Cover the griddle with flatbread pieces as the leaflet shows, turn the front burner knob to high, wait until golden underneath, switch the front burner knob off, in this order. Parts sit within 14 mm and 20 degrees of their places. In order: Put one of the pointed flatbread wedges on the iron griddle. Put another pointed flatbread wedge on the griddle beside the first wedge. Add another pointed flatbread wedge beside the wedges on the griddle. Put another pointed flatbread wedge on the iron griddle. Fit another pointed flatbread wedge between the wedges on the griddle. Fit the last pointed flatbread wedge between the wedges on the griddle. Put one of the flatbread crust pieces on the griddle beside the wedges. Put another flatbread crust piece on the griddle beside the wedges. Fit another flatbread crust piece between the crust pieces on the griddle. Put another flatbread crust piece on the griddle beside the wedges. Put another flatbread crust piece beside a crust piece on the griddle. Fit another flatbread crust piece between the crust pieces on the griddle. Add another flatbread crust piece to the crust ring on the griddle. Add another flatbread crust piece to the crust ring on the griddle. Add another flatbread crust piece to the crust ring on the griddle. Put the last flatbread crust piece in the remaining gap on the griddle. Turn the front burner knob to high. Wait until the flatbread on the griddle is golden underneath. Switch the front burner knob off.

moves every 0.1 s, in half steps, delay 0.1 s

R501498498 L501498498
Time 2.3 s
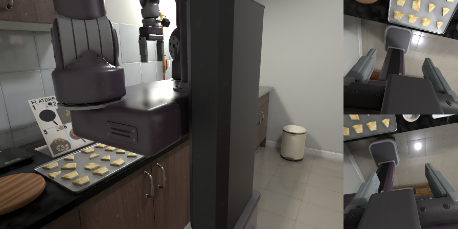C515 R482509496499600500556501583094e514415445 L429511443500600500557500582094e452419388

B499499502
B498497508
B496494515
B494491523
B492487531
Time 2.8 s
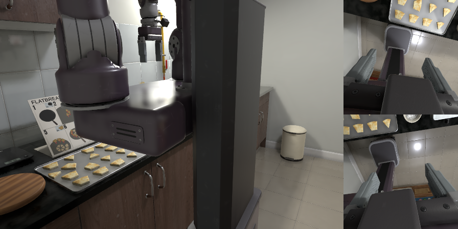C515 R480509496499600500554501584094e514415446 L429511441500600500554500584094e454419388

B491484538
B489482544
B488479551
B486476557
B485474563
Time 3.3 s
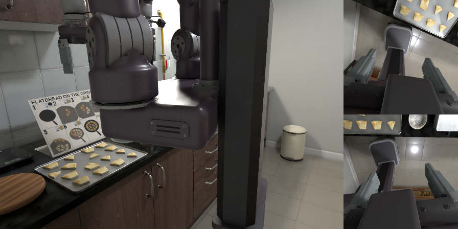C515 R474509496500600499539501592094e516415452 L433511434500600500539500592094e465419385

B484472568
B483470572
B482469575
B482467579
B481466581
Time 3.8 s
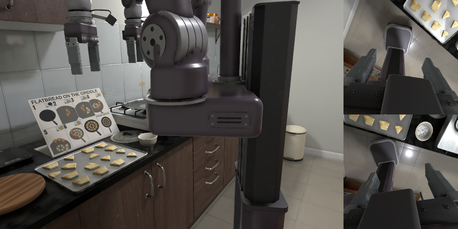C515 R464509494500600499513501599094e516415463 L441511423500600500513500599094e484419385

L500500500 B481466582
B481465582
B481464584
R500500500 B481466582
B481466582
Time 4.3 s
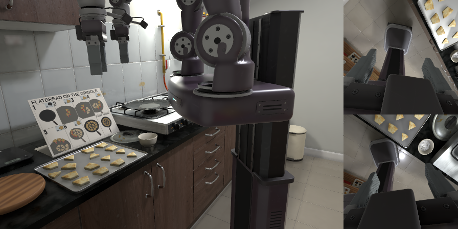C515 R454509489500600499482501598094e512415475 L453511414500600500482500598094e506419391

B481467580
B482469575
B483470572
B484472568
B485473564
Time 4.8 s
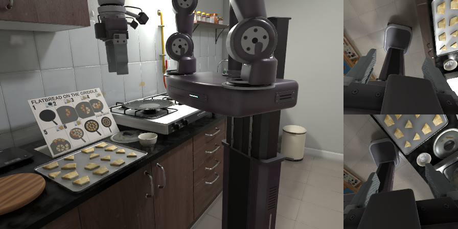C515 R446509482500600499454501589094e506415485 L467511410500600500454500589094e525419403

B486476558
B488479552
B489481545
B490484539
B492487532
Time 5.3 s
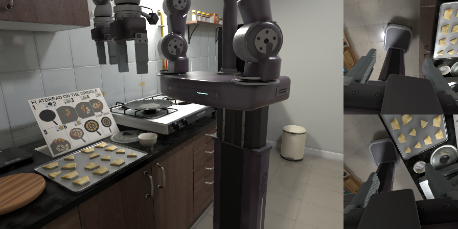C515 R441509475500600499437501578094e499415491 L477511409500600500438500578094e535419414

B494490524
B496493516
B498497508
hold
hold
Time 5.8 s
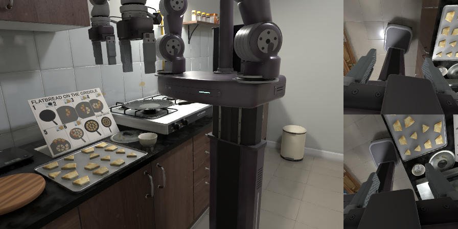C515 R440509473500600499432501573094e497415492 L480511409500600500432500574094e539419419

hold
hold
hold
R493520508500500500462
R486542513
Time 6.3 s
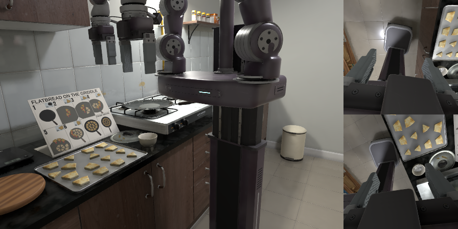C515 R440509473500600499432501573094e497415492 L480511409500600500433500574094e539419419

R478562520
R471576523
R467586527
R466592529
R468594530501498503500
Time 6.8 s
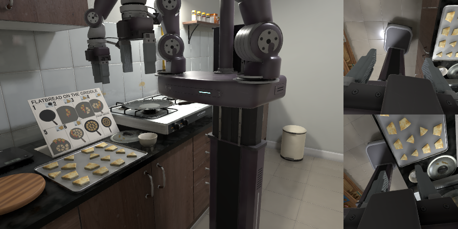C515 R432529479501600499432501574056e480419489 L480511409500600500433500574094e539419419

R467592532
R467592532
R468594530
R468592530
R466590529
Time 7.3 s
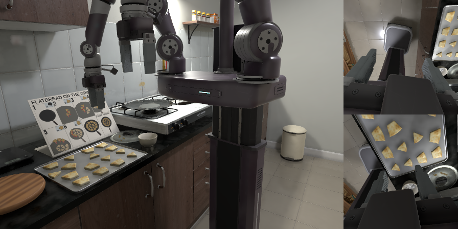C515 R423555487501600499432501573056e455433490 L480511409500600500433500574094e539419419

R466592529
R468594530
R467592532
R467590532
R469586528501498503500
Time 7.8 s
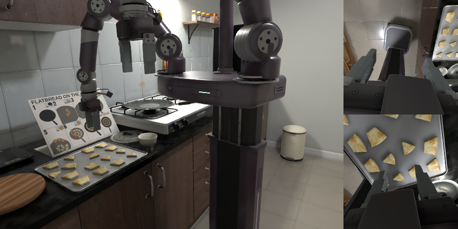C515 R413581495501600500432501573056e437455495 L480511409500600500433500574094e539419419

R472578526
R477564522
R484546516
R493524510
hold
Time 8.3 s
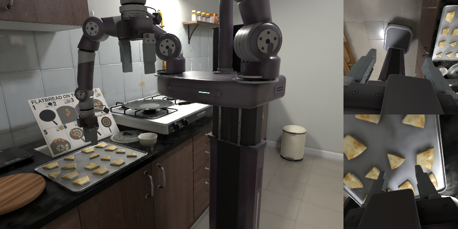C515 R407599501501600500431501573056e428474500 L480511409500600500433500574094e539419419

hold
hold
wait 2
R503496499
hold
hold
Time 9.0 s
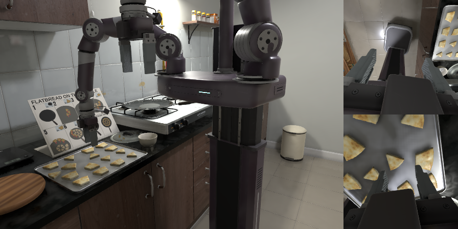C515 R406599501500600500431500573056e428475500 L480511409500600500433500574094e539419419

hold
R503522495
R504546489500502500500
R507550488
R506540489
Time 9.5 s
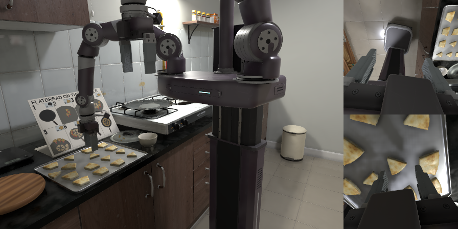C515 R407606499501600500432500573056e427480499 L480511409500600500433500574094e539419419

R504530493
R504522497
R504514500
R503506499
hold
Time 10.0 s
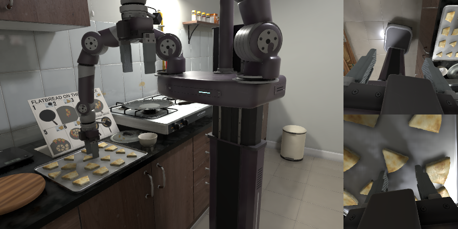C515 R407613498500600500432500573056e426488498 L480511409500600500433500574094e539419419

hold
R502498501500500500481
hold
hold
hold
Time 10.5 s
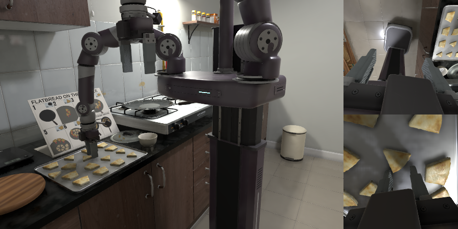C515 R407613498500600500432500573037e426488498 L480511409500600500433500574094e539419419

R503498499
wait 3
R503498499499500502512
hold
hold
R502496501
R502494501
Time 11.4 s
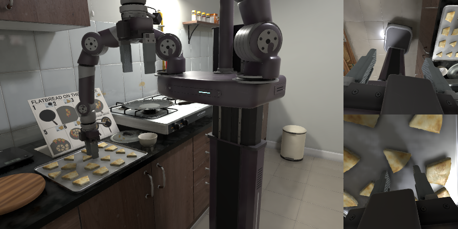C515 R407613498500600500432500573049e426488498 L480511409500600500433500574094e539419419

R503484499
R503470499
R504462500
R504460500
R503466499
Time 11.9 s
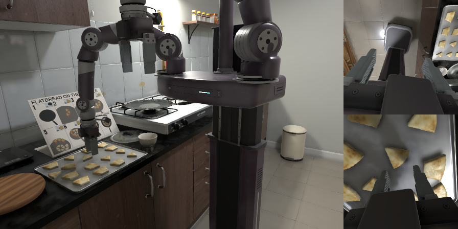C515 R407608498500600500432500573049e426483498 L480511409500600500433500574094e539419419

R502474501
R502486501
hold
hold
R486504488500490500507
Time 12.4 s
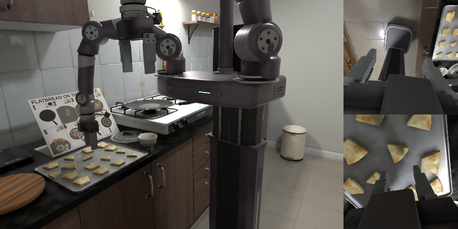C515 R407603498500600500432500573049e427478498 L480511409500600500433500574094e539419419

R471512478500480500500
R471520478502482501500
R478526481502488501500
R488530489500494500500
R497528496
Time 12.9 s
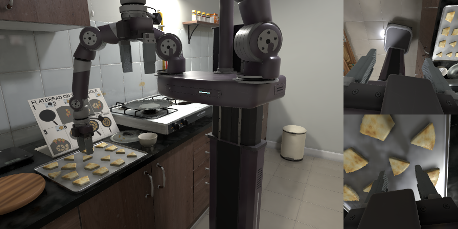C515 R401608494500600500423500564056e425484494 L480511409500600500433500574094e539419419

R502522501
R504516502
hold
R503500499
hold
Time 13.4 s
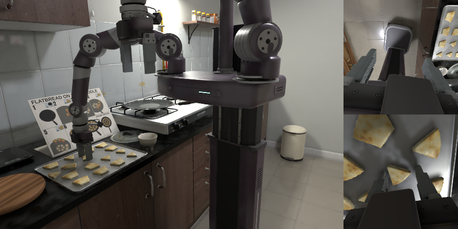C515 R400614494500600500423500564056e425490494 L480511409500600500433500574094e539419419

R503498499500500500481
hold
hold
R503498499500500500494
hold
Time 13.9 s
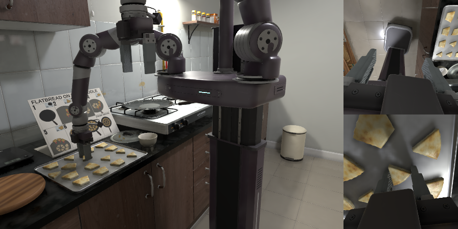C515 R400614493500600500423500564040e425490494 L480511409500600500433500574094e539419419

hold
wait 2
R504472502
R508448507499504502500
R520436527500516500500
R535434549500528500500
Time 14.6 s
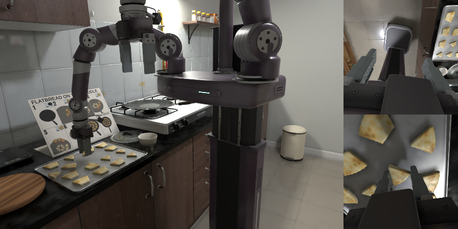C515 R401607495500600500425500566039e425485494 L480511409500600500433500574094e539419419

R548440567500534500500e515434552 Le500500500
R555446578501538498500
R558452582501538498500
R559452584501538498500
R559452584501538498500
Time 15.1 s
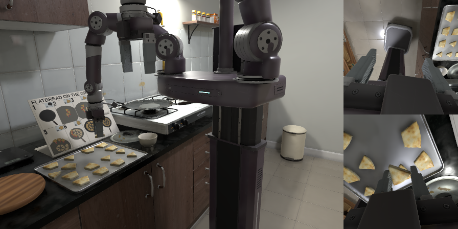C515 R414592514499600500450500587039e431468509 L480511409500600500433500574094e539419419

R560452583501538498500
R562452584501538498500
R561452585501538498500
R559452584501538498500
R559454584501538498500
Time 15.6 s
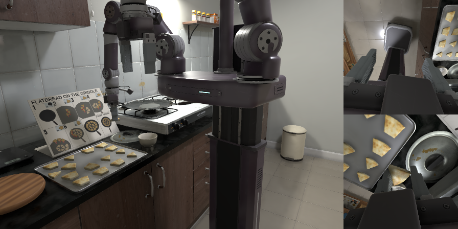C515 R429579537499600500483500599039e445455526 L480511409500600500432500574094e539419419

R560458587501538498500
R563466589501540498500
R563474589501538498500
R564480592501538498500
R564490592503538499500
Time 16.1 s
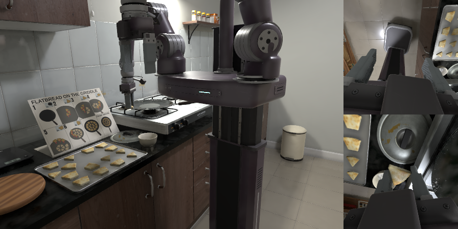C515 R445570560499600499519501598039e461448539 L480511409500600500433500574094e539419419

R564494592503538499500
R564496592501538498500
R564498592501538498500
R564498592503538499500
R564498592503538499500
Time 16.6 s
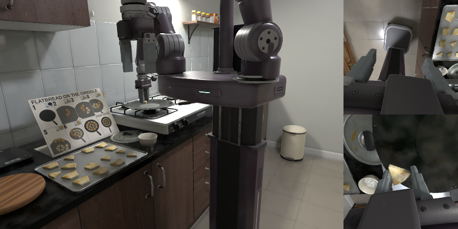C515 R461570586499600499552501585039e475451552 L480511409500600500433500574094e539419419

R561498585503536499500
R556498581503534499500
R547498564501524498500
R536498547501514498500
R518498526
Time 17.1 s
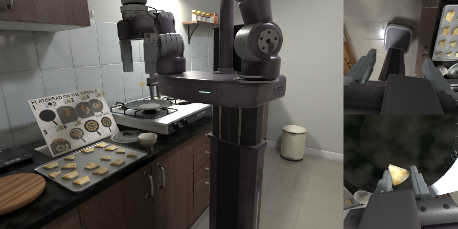C515 R475570606499600499573501568039e485459561 L480511409500600500433500574094e539419419

R506498506
hold
hold
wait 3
R499498497
hold
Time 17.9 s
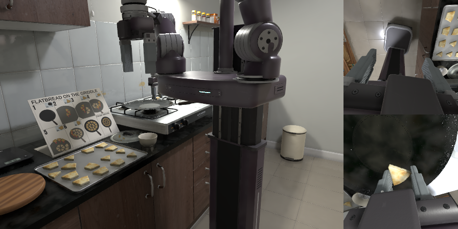C515 R476570609500600500574500567039e487460563 L480511409500600500433500574094e539419419

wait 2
R496518500
R493538501
R491540500
R493532501
R496524498
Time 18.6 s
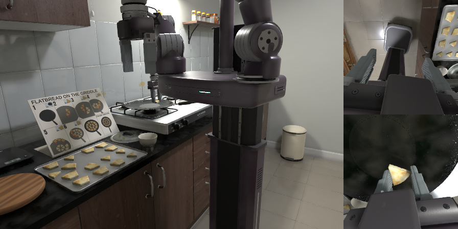C515 R475576609500600499574501567039e485465565 L480511409500600500433500574094e539419419

R499518497
R501512498
R501506498500502500510
R501502498500502500507
hold
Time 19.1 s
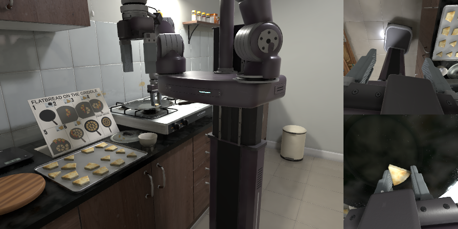C515 R474581609500600500575501566045e485469566 L480511409500600500432500574094e539419419

hold
R501494498
R501476498
R498456492502498501500
R489452466500492500500
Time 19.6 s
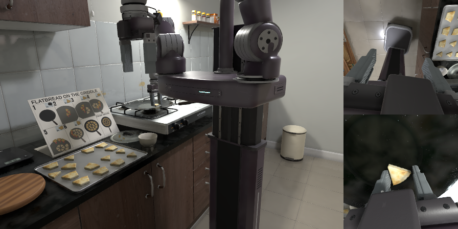C515 R474579609500600500575500566046e485468565 L480511409500600500433500574094e539419419

R479458438500486500500
R470474418500484500500
R463490405500484500510
R460498401498482499500
R461500399498482499500
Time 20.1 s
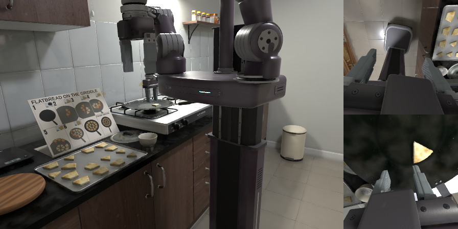C515 R468571593500600501567499574056e481454556 L480511409500600500432500574094e539419419

R463500400497482501500
R463500400499482502500
R463500400499482502500
R461498399497482501500
R461498399497482501500
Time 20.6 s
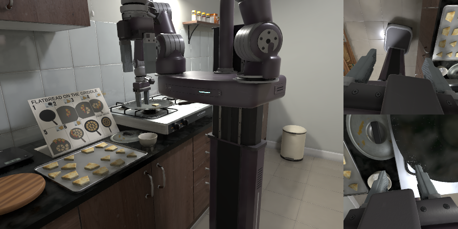C515 R458571566500600501554499584056e471448545 L480511409500600500433500574094e539419419

R463500400497482501500
R463500400499482502500
R463500400500482500500
R461506399498482499500e441500445 Le500502500
R462514402497482501500e437508448
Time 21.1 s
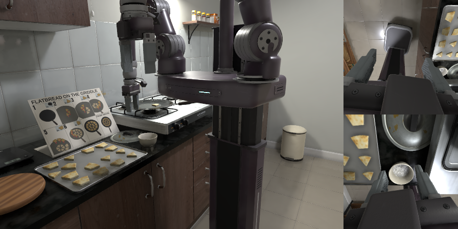C515 R448571540500600501539499592056e459445530 L480511409500600500433500574094e539419419

R467534409499482502500e431530451
R472554418499482502500e424550456 Le497498501
R476574435500482500500
R482586449499482502500
R489588462499484502500
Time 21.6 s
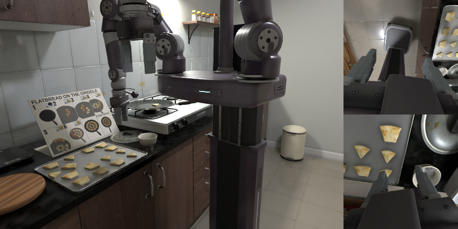C515 R440583517501600501523499597056e441455517 L480511409500600500433500574094e539419419

R491582470499486502500
R492566477499490502500
R495548484
R500526491499498502500
hold
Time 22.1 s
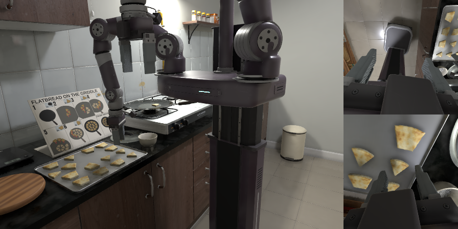C515 R437603510501600500513499599056e431475511 L480511409500600500433500574094e539419419

hold
R503498499
R501502498
R503516499
R502530501499498502500
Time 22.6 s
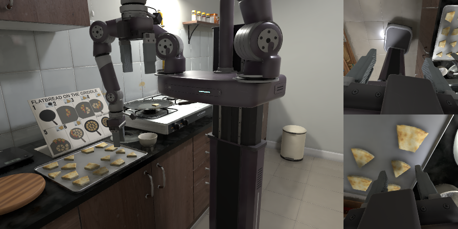C515 R437604509500600500512500599056e431477511 L480511409500600500433500574094e539419419

R504532502
R504526500
R503520499
R503514499
R502508501
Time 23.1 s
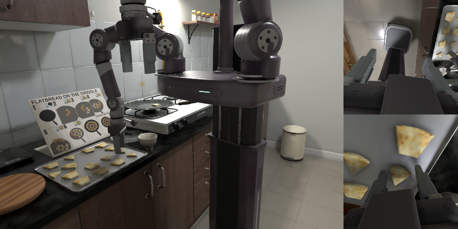C515 R437612509500600500511500599056e430485512 L480511409500600500433500574094e539419419

R503504499
R503502499
hold
hold
R503498499500500500481
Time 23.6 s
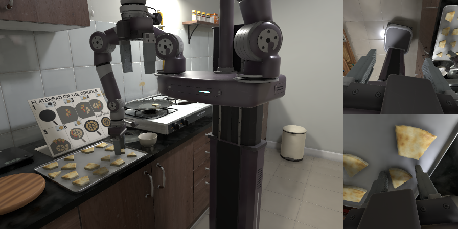C515 R437614509500600500511500599056e430486512 L480511409500600500433500574094e539419419

hold
hold
R502498501502500501494
hold
hold
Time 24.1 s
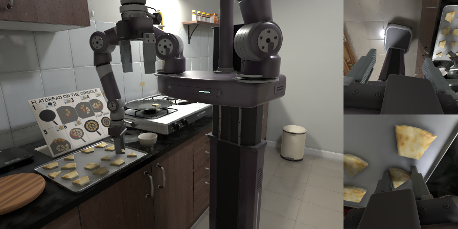C515 R437614509500600500512500599039e429486512 L480511409500600500433500574094e539419419

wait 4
R504498500
hold
hold
hold
R504474500
R504446502500504500500
